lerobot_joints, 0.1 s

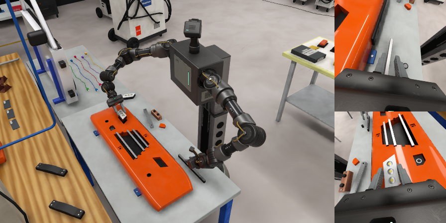R joints 66 48 -81 88 -52 31 -146, 512 -197 121, -11 80 -59, 99 13 -1, 39. L joints 56 85 -109 116 -17 22 -152, 284 344 51, 10 -77 -63, -99 -13 0, 24. Torso joints 812. Base. Camera 850 1315 1344, -32 -71 -63, -89 45 -4
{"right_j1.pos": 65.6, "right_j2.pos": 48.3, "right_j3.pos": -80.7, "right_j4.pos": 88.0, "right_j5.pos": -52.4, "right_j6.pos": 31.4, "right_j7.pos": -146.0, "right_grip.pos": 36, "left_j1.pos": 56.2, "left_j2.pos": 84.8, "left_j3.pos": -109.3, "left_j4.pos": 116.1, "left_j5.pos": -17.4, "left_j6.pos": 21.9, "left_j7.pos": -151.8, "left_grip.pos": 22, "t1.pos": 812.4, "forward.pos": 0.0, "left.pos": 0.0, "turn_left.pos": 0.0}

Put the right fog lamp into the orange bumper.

{"right_j1.pos": 65.0, "right_j2.pos": 47.8, "right_j3.pos": -81.1, "right_j4.pos": 87.0, "right_j5.pos": -51.9, "right_j6.pos": 31.3, "right_j7.pos": -147.0, "right_grip.pos": 0, "left_j1.pos": 56.2, "left_j2.pos": 84.8, "left_j3.pos": -109.3, "left_j4.pos": 116.1, "left_j5.pos": -17.4, "left_j6.pos": 21.9, "left_j7.pos": -151.8, "left_grip.pos": 22, "t1.pos": 812.4, "forward.pos": 0.0, "left.pos": 0.0, "turn_left.pos": 0.0}
